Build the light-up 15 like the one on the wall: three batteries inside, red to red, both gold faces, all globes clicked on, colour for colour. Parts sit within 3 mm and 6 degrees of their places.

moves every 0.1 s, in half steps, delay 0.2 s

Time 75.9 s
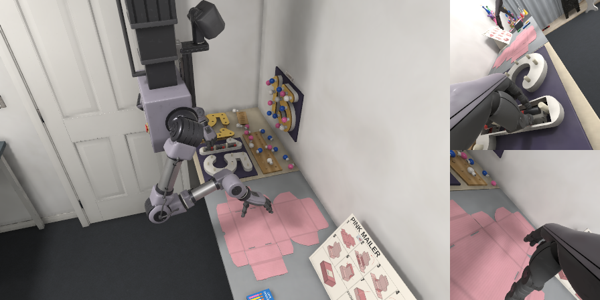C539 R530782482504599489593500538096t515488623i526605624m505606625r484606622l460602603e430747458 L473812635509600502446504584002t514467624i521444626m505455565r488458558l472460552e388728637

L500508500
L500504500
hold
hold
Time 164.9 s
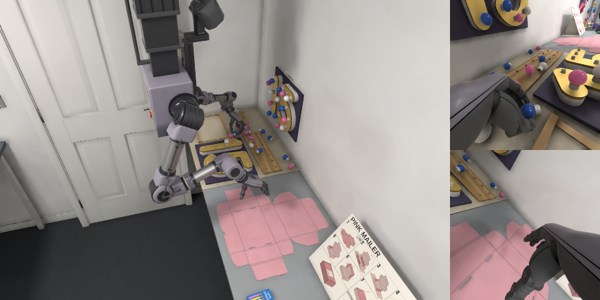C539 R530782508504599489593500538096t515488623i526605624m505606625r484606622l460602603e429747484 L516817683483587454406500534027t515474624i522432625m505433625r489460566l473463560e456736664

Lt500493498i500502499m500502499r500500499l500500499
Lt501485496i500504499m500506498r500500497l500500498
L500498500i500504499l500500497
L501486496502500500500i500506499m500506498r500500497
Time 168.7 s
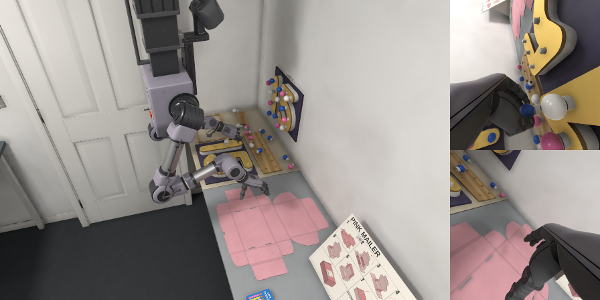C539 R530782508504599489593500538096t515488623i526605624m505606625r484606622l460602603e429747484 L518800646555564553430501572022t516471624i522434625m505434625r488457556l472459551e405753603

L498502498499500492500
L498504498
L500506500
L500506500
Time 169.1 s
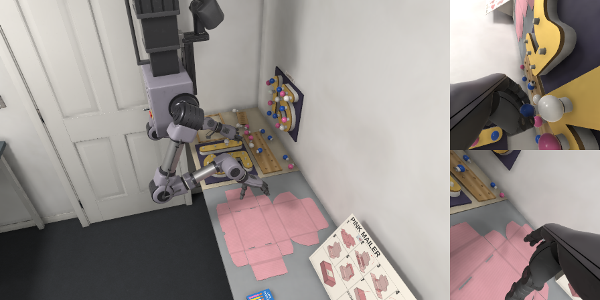C539 R530782508504599489593500538096t515488623i526605624m505606625r484606622l460602603e429747484 L517800646559561553430505572022t516471624i522434625m505434625r488457556l472459551e403753604

L500506500
L500510500
L500512500
L500512500
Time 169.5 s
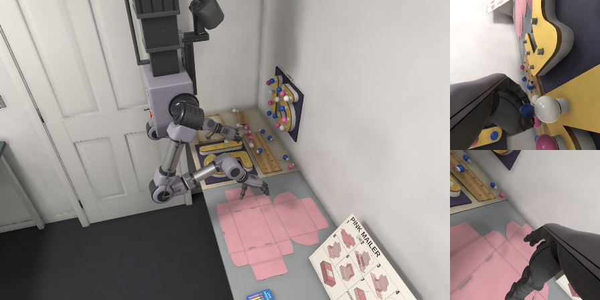C539 R530782508504599489593500538096t515488623i526605624m505606625r484606622l460602603e429747484 L517802645559561553430505572022t516471624i522434625m505434625r488457556l472459551e403753604

L500508500
hold
hold
hold
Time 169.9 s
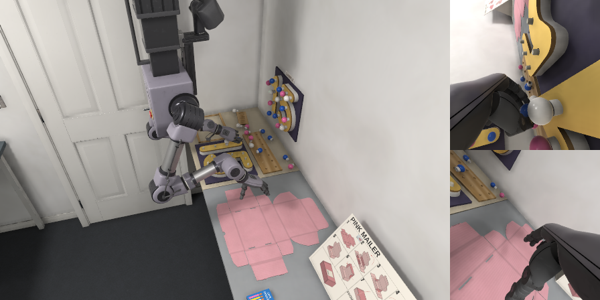C539 R530782508504599489593500538096t515488623i526605624m505606625r484606622l460602603e429747484 L517804645559561553430505572022t516471624i522434625m505434625r488457556l472459551e403753604

Lt501491498i500505499m500505499
Lt499500500i500501500m500501500
Lt500501500i500499500m500499500
hold
Lt500500499i500499500m500499500
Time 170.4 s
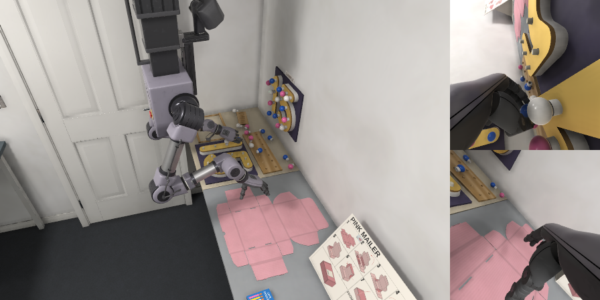C539 R530782508504599489593500538096t515488623i526605624m505606625r484606622l460602603e429747484 L517804645559561553430505572025t515473624i522433625m505433625r488457556l472459551e403753604

Li500499500m500499500
Lt500505500i500495500m500495500
Lt500506501i501494500m500494500r500502505l500502504
Lt500504501i500497500m500496500r500501505l500501504
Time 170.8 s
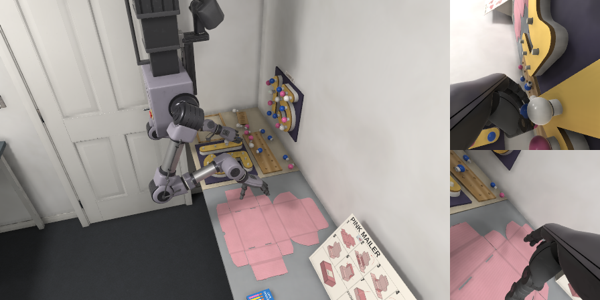C539 R530782508504599489593500538096t515488623i526605624m505606625r484606622l460602603e429747484 L517804645559561553430505572027t515474624i522431625m505432625r488457556l472459551e403753604

Lm500499500r500500506l500501504
L505492505t500503500i500498500m500498500r500501506l500501504
L512478514t500506500i501495500m500495500l500501504
L531470532497502505500t500509500i501492500m500492500r500501503l500501503
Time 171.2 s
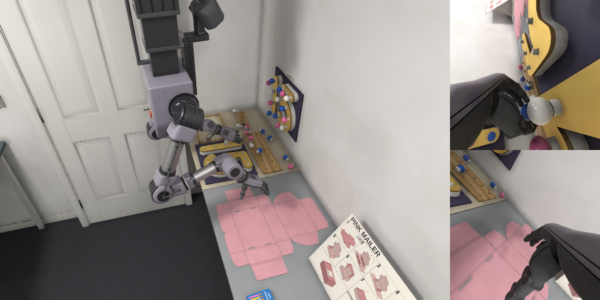C539 R530782508504599489593500538096t515488623i526605624m505606625r484606622l460602603e429747484 L517803646559561553430505572037t515479625i523427625m505427625r489459563l473461556e403753604

L550476554491502509500l500501502
L564486570488504512500r500500501
L569492575486504512500
L571498577486504514500
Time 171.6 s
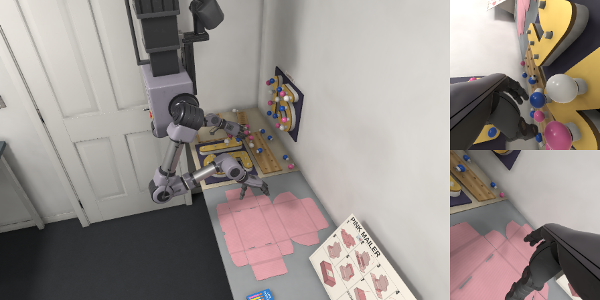C539 R530782508504599489593500538096t515488623i526605624m505606625r484606622l460602603e429747484 L526799655557567549431505573053t515487625i524419625m505419625r489460566l473462559e412756617

L571502575486504514500
L571508573486504514500
L569512571486504514500
L568518569486504512500
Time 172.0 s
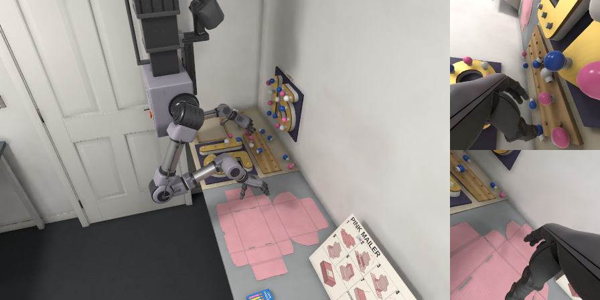C539 R530782508504599489593500538096t515488623i526605624m505606625r484606622l460602603e429747484 L539800668552575541433506574054t515488625i524419625m505419625r489460566l473463560e425756631

L568524569488504512500
L558528556491504509500
L540528537495502507500
L518526516
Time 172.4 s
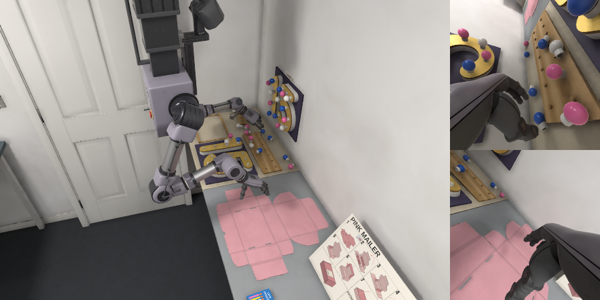C539 R530782508504599489593500538096t515488623i526605624m505606625r484606622l460602603e429747484 L553804682546583532435507575054t515488625i524419625m505419625r489460566l473463560e447750645

L505514505
L500504500500500500500
hold
hold
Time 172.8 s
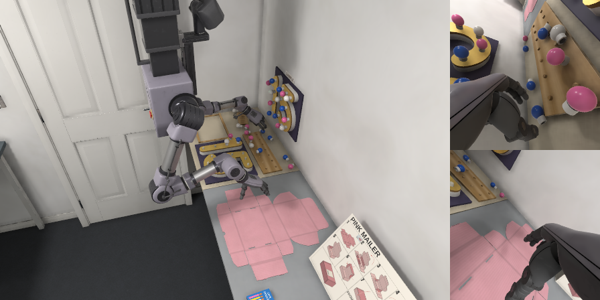C539 R530782508504599489593500538096t515488623i526605624m505606625r484606622l460602603e429747484 L557808685544584531435507576054t515488625i524419625m505419625r489460566l473463560e457746648

hold
L507514503500506500500
L511526509498510500500
L518536510498508500500
L515538508t500497500i500502500m500502500
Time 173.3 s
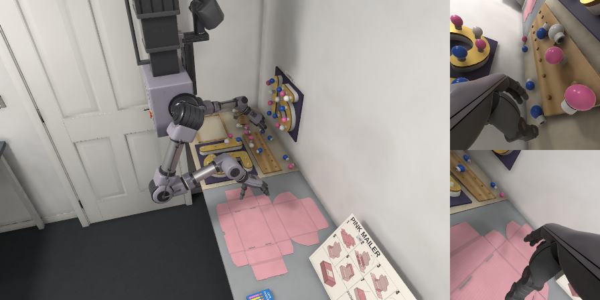C539 R530782508504599489593500538096t515488623i526605624m505606625r484606622l460602603e429747484 L558811686545584528438507578054t515488625i524419625m505419625r489460566l473463560e461743649

L512534502t500494500i500505500m500505500
L508522503m500505500
L505510503t500495500i500505500m500505500
Lt500496500i500505500m500505500
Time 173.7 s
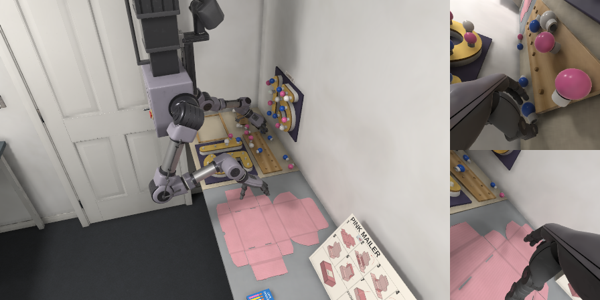C539 R530782508504599489593500538096t515488623i526605624m505606625r484606622l460602603e429747484 L561817687546585527439508579045t515483625i523423625m505423625r489460566l473463560e471737651

Lt500496500i500505500m500505500
Lt500496500i499505500m500505500
L500500500t500501500i500501500m500505500
Lt500501500i500499500m500505500
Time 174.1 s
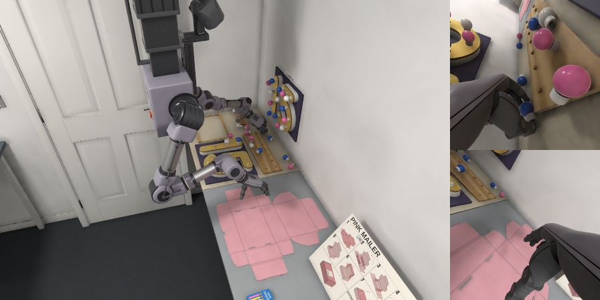C539 R530782508504599489593500538096t515488623i526605624m505606625r484606622l460602603e429747484 L561818687546585528439507579036t515480625i523428626m505429625r489460566l473463560e472737652

Lt500495499i500503499m500502499
Lt501485497i499507498m500503498r500500498l500500498
L500498500t501487498i500506499r500500497
L498482498500498500500t501488497i500506499m500504498l500500497
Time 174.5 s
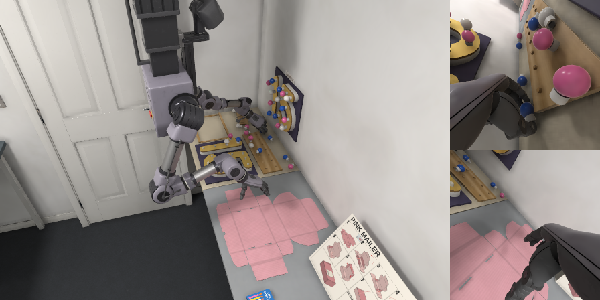C539 R530782508504599489593500538096t515488623i526605624m505606625r484606622l460602603e429747484 L561818687546585528439507579035t515480625i523429625m505431626r489460566l473463559e472737652

L493464495498494500500t501487497i499507499m500506498r500500497
L478448487494482501500t501487497i499508498m500507498r500500497l500500498
L463440479488470502500t501485497i499509498m500508498l500500498
L447446471486464500500t501483497i499510498r500500497l500500498
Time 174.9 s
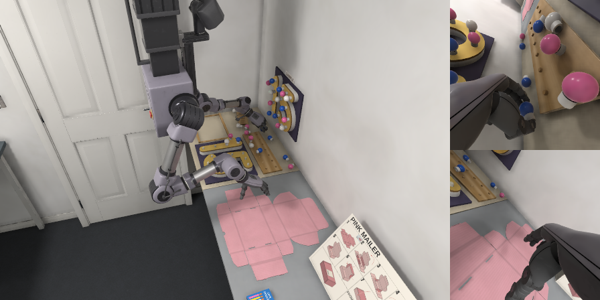C539 R530782508504599489593500538096t515488623i526605624m505606625r484606622l460602603e429747484 L560811686544585529434508575032t515477624i523429625m505430625r489460562l473463556e463743649

L441460470486462500500t502481496i499511498m500509497l500500498
L437472470486460500500r500499497l500499498
L436482475484462500500l500499498
L436488479484462500500r500499498l500499498
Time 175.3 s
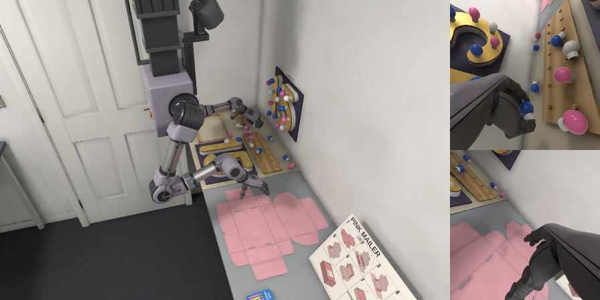C539 R530782508504599489593500538096t515488623i526605624m505606625r484606622l460602603e429747484 L547802680535589530417514554032t515477624i523429625m505430625r489460559l473462554e442752642

L435490483486462500500
L435492485486462500500
L436496487486462500500r500499499l500499499
L438496491486462500500
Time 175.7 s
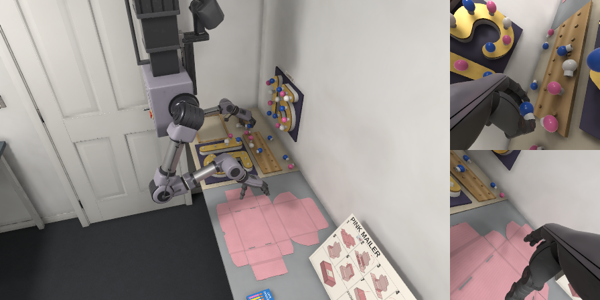C539 R530782508504599489593500538096t515488623i526605624m505606625r484606622l460602603e429747484 L534800677527592529406518528031t515477624i523429625m505430625r488459557l473461552e427755636

L438498491484462502500
L436500493484462502500
L435500495486462502500
L435502497486462500500
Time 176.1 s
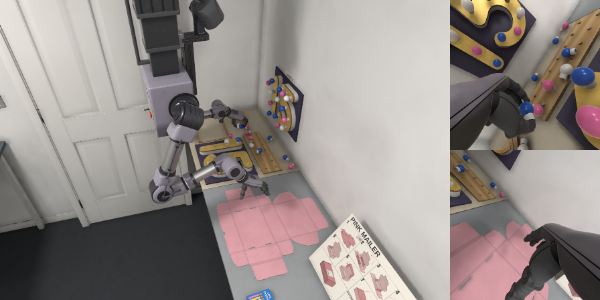C539 R530782508504599489593500538096t515488623i526605624m505606625r484606622l460602603e429747484 L520799675518595525402519500031t515477624i523429625m505430625r488458556l472461551e415755631

L435504499486462500500
L434506503486462502500
L432508506486462502500t502488497i499508498m500506498r500499500l500499500
L433516511486462502500
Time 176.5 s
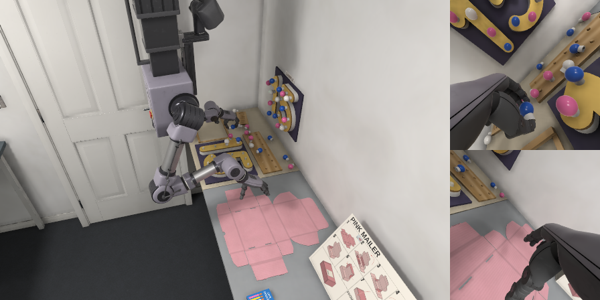C539 R530782508504599489593500538096t515488623i526605624m505606625r484606622l460602603e429747484 L508800675513597520405518475031t515477624i523429625m505430625r488458556l472461551e406753628

L434524517484462500500
L445538526486462500500
L458550530486462502500
L475554524488468502500
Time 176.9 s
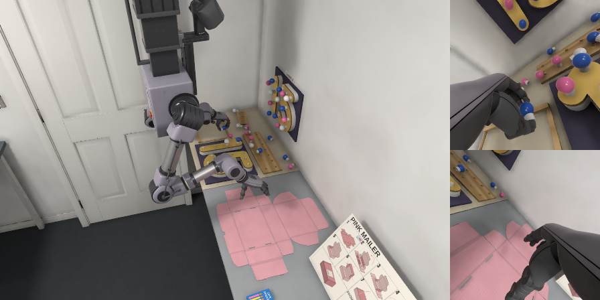C539 R530782508504599489593500538096t515488623i526605624m505606625r484606622l460602603e429747484 L494804677508599512415513449032t515477624i523430625m505431625r488457556l472460551e396750629

L490546516492478501500t502485497i499509498m500507498
L497538508496486501500t502484497
L499528504498492500500
L500518502
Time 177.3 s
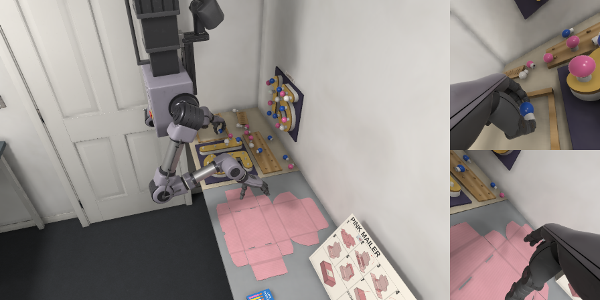C539 R530782508504599489593500538096t515488623i526605624m505606625r484606622l460602603e429747484 L490815682505600506427507432032t516477624i523430625m505431625r488457556l472460551e397750629

L500510500
hold
hold
L500500500
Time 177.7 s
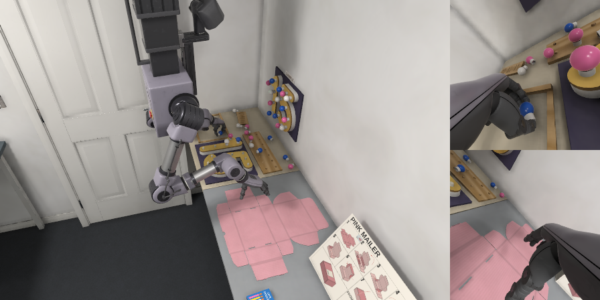C539 R530782508504599489593500538096t515488623i526605624m505606625r484606622l460602603e429747484 L490817682505600505428507431032t516477624i523430625m505431625r488457556l472460551e398751629

hold
Lt501488497i499507498m500506498
Lt500496499i500502499m500502499
Lt500501500i500499500m500499500
hold
Lt500501500i500499500m500499500
Li500499500m500499500
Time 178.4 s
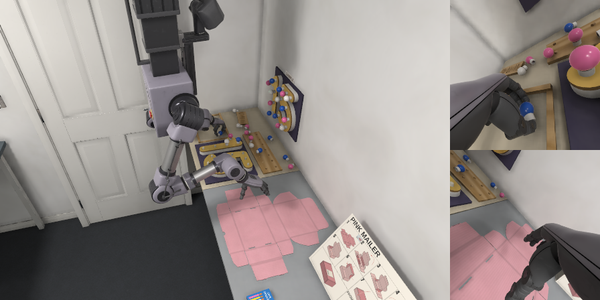C539 R530782508504599489593500538096t515488623i526605624m505606625r484606622l460602603e429747484 L490817682505600505428507431035t515479624i523428625m505429625r488457556l472460551e398751629

Lt500503500i500497500m500497500
Lt500507500i501493500m500492500r500501503l500501502
Lt500510500i501491500m500490500r500501505l500501504
Lt500507500m500492500r500501505l500501504
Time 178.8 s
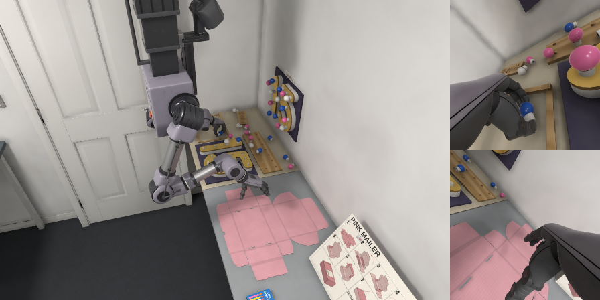C539 R530782508504599489593500538096t515488623i526605624m505606625r484606622l460602603e429747484 L490817682505600505428507431039t515481624i523426625m505427625r488457556l472460551e398751629

Lr500501505l500501505
Lr500501504l500501504
L500498500t500496500i500502500m500502500r500502504l500501504
L500486502498504500500t500493500i500505500m500505500r500501503l500501502
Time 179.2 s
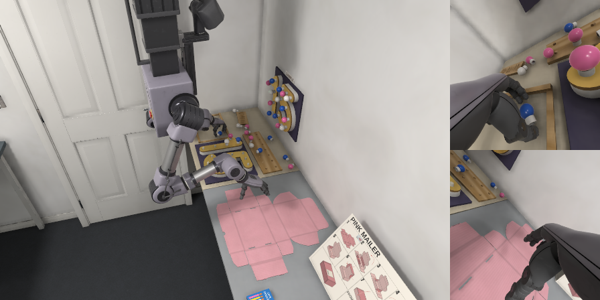C539 R530782508504599489593500538096t515488623i526605624m505606625r484606622l460602603e429747484 L490817682505600505428507431055t515489624i524418625m505418625r488459562l473461556e398751629

L501474504496510501500t500494500
L503472506492522501500t500496500i500505500m500505500
L503480506488532502500t500499500i500501500m500501500
L505484507486536502500t500492499i500504500m500504499r500500499l500500499
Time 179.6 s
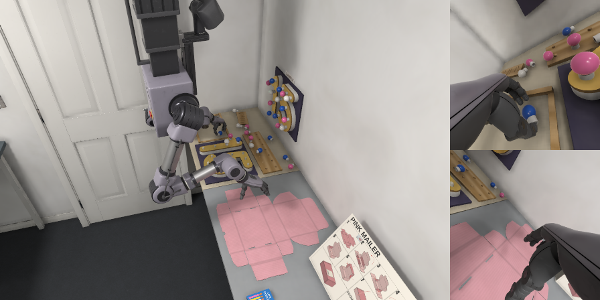C539 R530782508504599489593500538096t515488623i526605624m505606625r484606622l460602603e429747484 L490814682505600503425506434045t515483624i523422625m505422625r489460566l473462559e397750631

L503486508486538502500t500499500i500502500m500502500r500501500l500500501
L505486507486538502500t500496500i500503500m500503500r500500499l500501500
L505488507484538502500t500502500i500500501m500500501r500500501l500500501
L505488507484536502500t500502500i500499500
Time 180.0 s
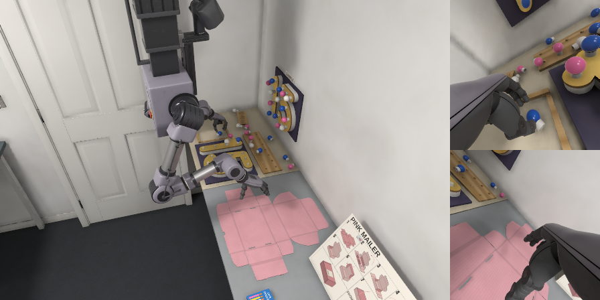C539 R530782508504599489593500538096t515488623i526605624m505606625r484606622l460602603e429747484 L490811683502600492409499459038t515479624i523426625m505426625r489460566l473463560e394743648

L505490509486538502500i500499500m500499500
L505492509486538502500
L505492509484538502500
L507490507484536502500
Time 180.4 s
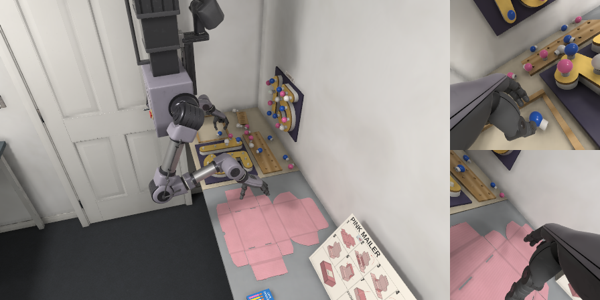C539 R530782508504599489593500538096t515488623i526605624m505606625r484606622l460602603e429747484 L491809684498599484402495481040t515481624i523425625m505426625r489460566l473462560e395738658

L507490509484538502500
L507492507486538502500
L509492509486538500500
L509494509486536502500
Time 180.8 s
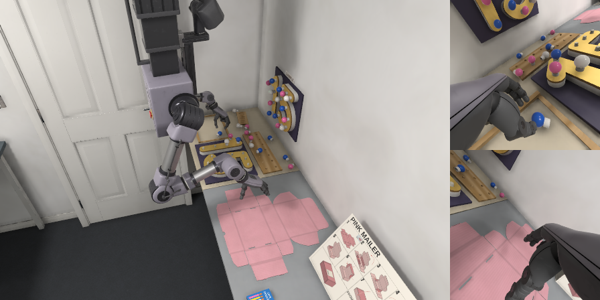C539 R530782508504599489593500538096t515488623i526605624m505606625r484606622l460602603e429747484 L492807686489596474401492512040t515481624i523425625m505426625r489460566l473462560e405734669

L509494509486536502500
L509496509486536502500
L510498511486538502500
L510500511486538502500
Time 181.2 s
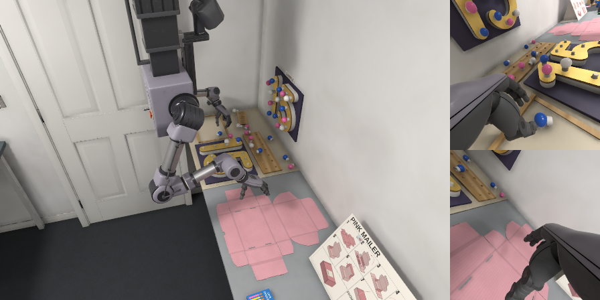C539 R530782508504599489593500538096t515488623i526605624m505606625r484606622l460602603e429747484 L494806687482594469406494534040t515481624i523425625m505426625r489460566l473462560e414735670

L510504511486538504500
L507510507486538504500
L504514501488536502500
L501518496490526501500
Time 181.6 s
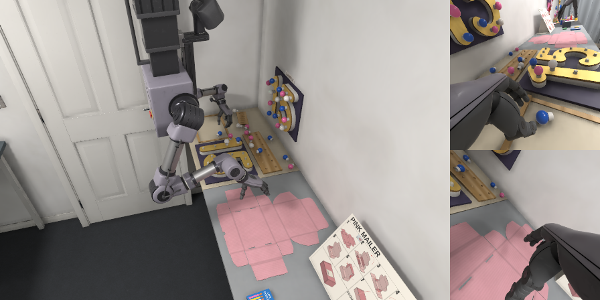C539 R530782508504599489593500538096t515488623i526605624m505606625r484606622l460602603e429747484 L495806689471589466421498561040t515481624i523425625m505426625r489460566l473462560e439737670

L497518494494516503500
L495512497498508502500
hold
hold
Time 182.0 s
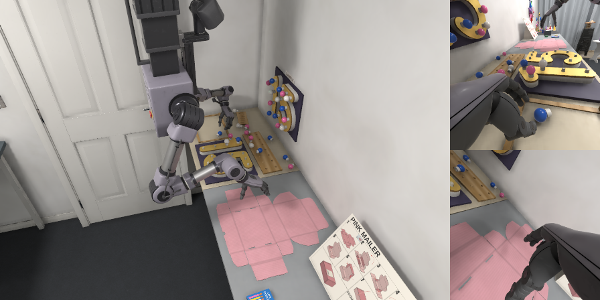C539 R530782508504599489593500538096t515488623i526605624m505606625r484606622l460602603e429747484 L495809688466587465430501572040t515481624i523425625m505426625r489460566l473462560e451735669

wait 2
L493510493500498502500
L484520486
L479530481498498502500
L481534478t500499500i500502500m500502500
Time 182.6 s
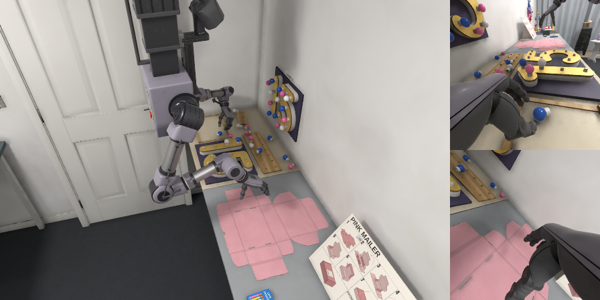C539 R530782508504599489593500538096t515488623i526605624m505606625r484606622l460602603e429747484 L494811688465587466430500571040t515481624i523425625m505426625r489460566l473462560e450736668

L487528482t500496500i500505500m500505500
L490520485
L495510493t500496500i500505500m500505500
Lt500497500i500505500m500505500
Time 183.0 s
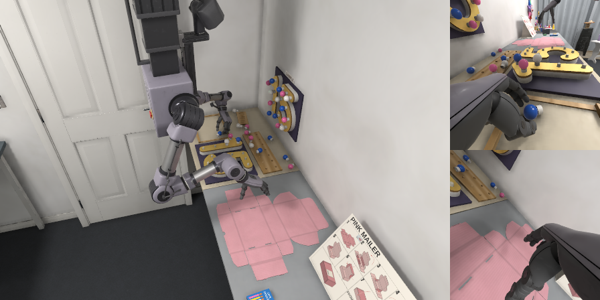C539 R530782508504599489593500538096t515488623i526605624m505606625r484606622l460602603e429747484 L490817684464587465430500571035t515479624i523428625m505429625r489460566l473462560e448738666

L500500502t500497500i500505500m500505500
Lt500497500i499505500m500505500
Lt500500501i500501500m500505500
Lt500497499i500502499m500502499r500500499
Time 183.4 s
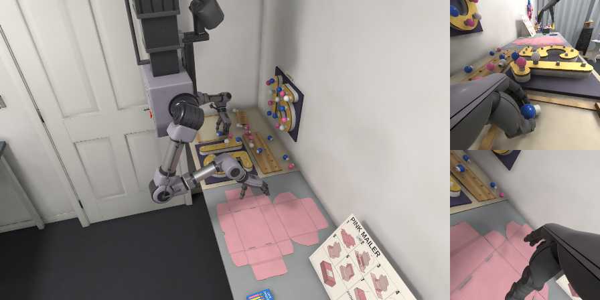C539 R530782508504599489593500538096t515488623i526605624m505606625r484606622l460602603e429747484 L490817683465587465430500571027t515476624i522433626m505434625r489460566l473462560e448738666

Lt501489497i500505498m500504498r500500497l500500498
Lt501482495i499508498m500506497
L500498500t501486497i499506499m500505498r500500497l500500497
L500480498502500498500i499507498m500506497r500500497
